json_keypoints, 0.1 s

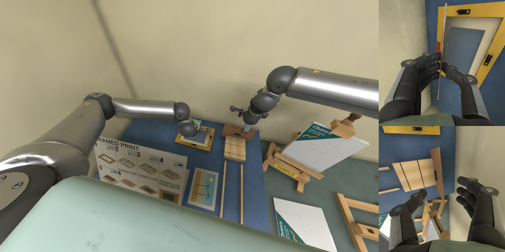R 592 -146 208, 34 0 -94, 94 0 34, 62, tips 0 -41 145, 23 39 147, 0 39 147, -23 39 147. L 575 101 104, 62 -3 -78, -78 2 -62, 0, tips 0 6 143, 23 -8 143, 0 -9 144, -23 -9 143. Base. Head 15 52. Camera 129 19 707, 59 16 -79, 25 -97 0
{"right": {"points": [551.5, -145.6, 320.6, 553.7, -145.8, 193.9, 630.5, -146.0, 221.5], "thumb": [0.0, -40.6, 145.1], "index": [23.0, 38.8, 146.8], "middle": [0.0, 38.7, 146.6], "ring": [-23.0, 38.7, 146.6]}, "left": {"points": [500.5, 104.1, 198.0, 567.0, 101.2, 97.7, 582.7, 100.8, 110.1], "thumb": [0.0, 5.7, 143.3], "index": [23.0, -8.5, 143.1], "middle": [0.0, -8.9, 143.6], "ring": [-23.0, -8.6, 143.2]}, "base": [0.0, 0.0, 0.000], "head": [0.257, 0.910]}

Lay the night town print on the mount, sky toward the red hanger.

{"right": {"points": [551.4, -145.1, 320.8, 553.6, -145.4, 194.1, 630.4, -145.6, 221.7], "thumb": [0.0, -40.3, 145.3], "index": [23.0, 38.5, 147.0], "middle": [0.0, 38.4, 146.7], "ring": [-23.0, 38.3, 146.7]}, "left": {"points": [500.2, 104.2, 198.1, 566.7, 101.3, 97.7, 582.4, 100.8, 110.1], "thumb": [0.0, -10.7, 134.2], "index": [23.0, 3.2, 137.5], "middle": [0.0, -2.8, 141.1], "ring": [-23.0, 2.9, 137.6]}, "head": [0.255, 0.909]}
